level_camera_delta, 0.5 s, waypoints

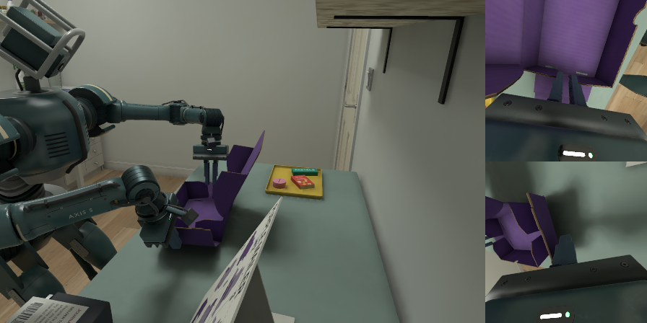R -149 453 654, 20 89 41, -11 43 -89, 0. L -97 448 996, 0 97 -25, -99 3 12, 13. Base. Camera 523, 1 35 94, 100 -2 0

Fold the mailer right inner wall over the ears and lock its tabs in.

R511473528500498500543 L497515501502500505502 B500500500
